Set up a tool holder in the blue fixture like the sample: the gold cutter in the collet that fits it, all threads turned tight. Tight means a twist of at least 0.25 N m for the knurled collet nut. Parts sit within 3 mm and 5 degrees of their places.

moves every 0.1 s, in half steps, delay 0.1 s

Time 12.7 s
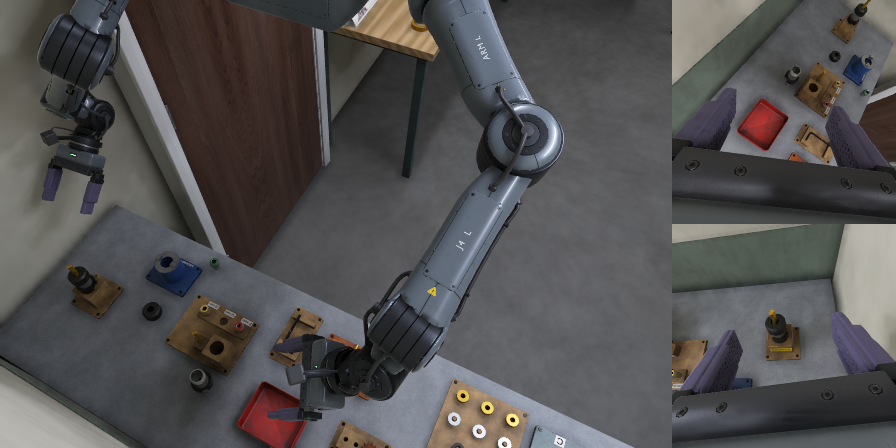C556 R341729417469555423406498535094e392630423 L472707313426567510502488599094e558628367

hold
B500500502
B500500507
B499501513
B498502520
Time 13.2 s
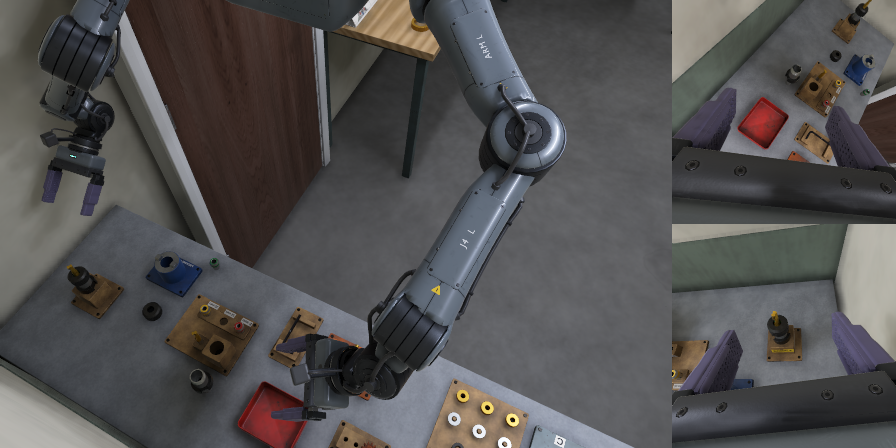C556 R342729415470555422406498534094e392630422 L474707313426567509501488599094e559628368

B498502527
B498502533
B497503539
B496503545
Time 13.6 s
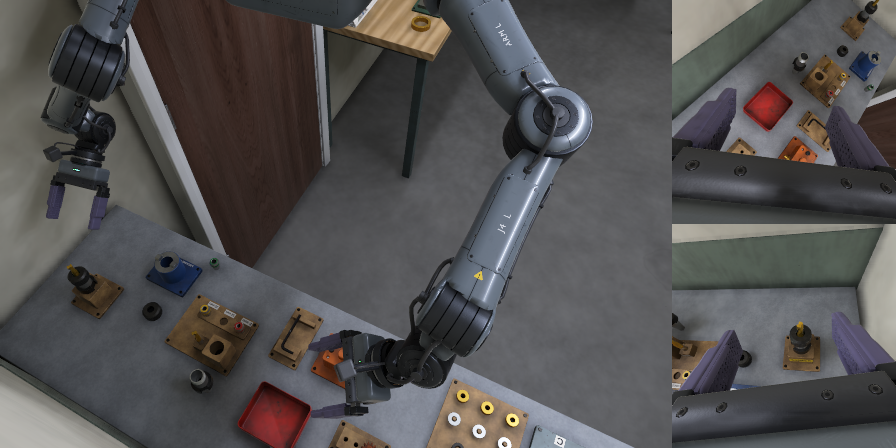C556 R350729404477555420403498525094e398630416 L490707314426567502492488599094e569628375

B496503550
B496504555
B495504560
B495505565
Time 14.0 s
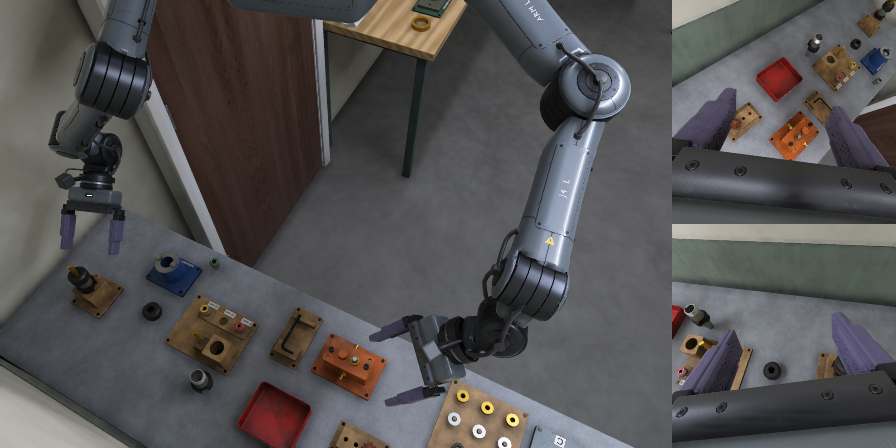C556 R366729385491555417400498509094e411630405 L519707319426567490476488596094e586628391

B495505568
B494505572
B494505575
B494505578
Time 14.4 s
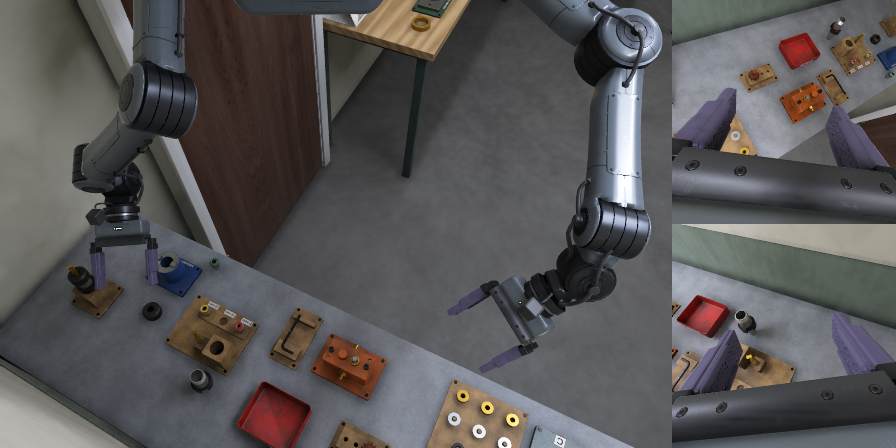C556 R392729364509555417401498488094e431630394 L556707333430567474456488589094e605628417

B494505580
B494505581
B493505581
B493506582
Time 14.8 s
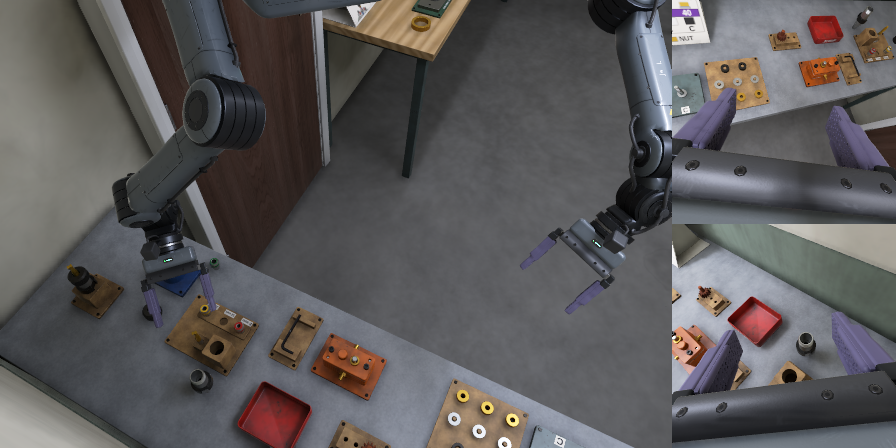C556 R427729348529555422407498464094e457630387 L593707358439567458435488575094e620628452

B494506582
B494505582
B494505580
B494505578
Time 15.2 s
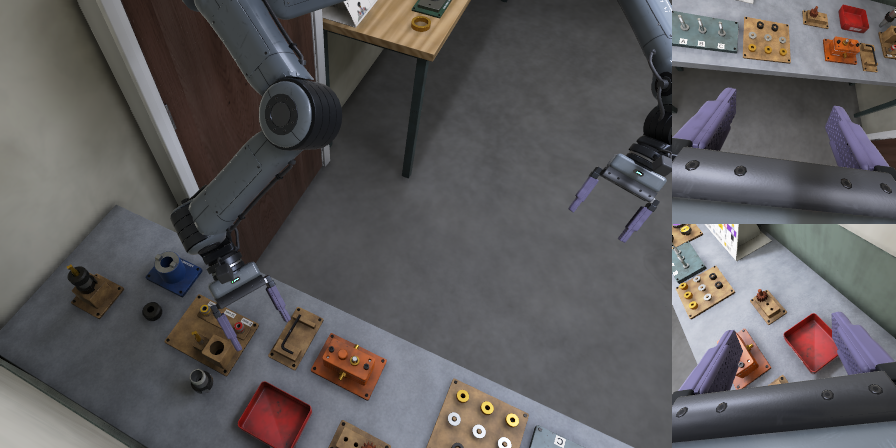C556 R465729341548555432419498441094e485630386 L624707393451567444418488556094e626628490

B494505576
B494505574
B494505570
B495505566
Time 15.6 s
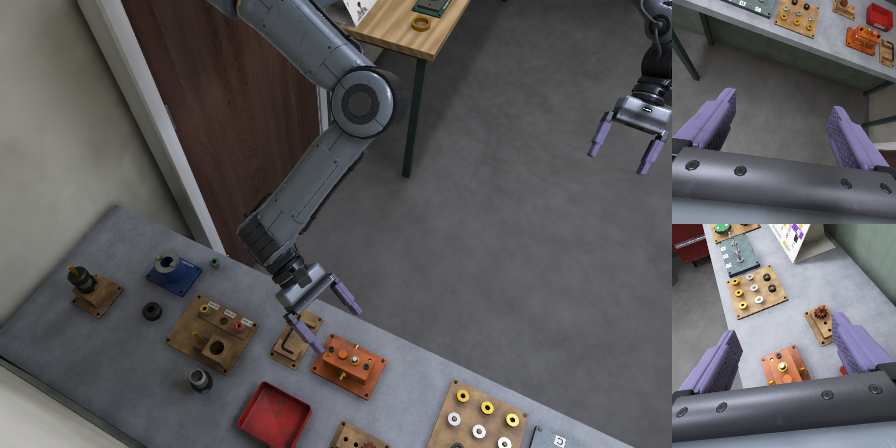C556 R501729343562555445435498424094e510630391 L643707430466567434407488536094e622628526

B495504562
B496504558
B496504553
B496503547
